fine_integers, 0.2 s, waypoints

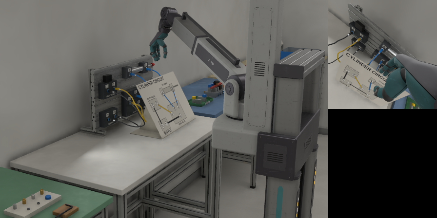R 617 -288 384, -34 6 -94, 94 -2 -34, 40, tips 15 20 122, 21 75 123, 4 76 123, -12 75 119, -27 75 107. Base. Camera -571 1953 809, 44 -85 -27, -89 -46 0
61709,-28769,38411,-20366,-19812,2911,4036,1496,1976,12183,2084,7473,12328,383,7551,12314,-1222,7513,11949,-2691,7512,10699,0,0,0

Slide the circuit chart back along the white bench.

61335,-28594,39066,-20496,-19706,2820,4043,1503,1977,12182,2066,7554,12327,379,7556,12311,-1219,7511,11954,-2681,7508,10698,-2,2,0
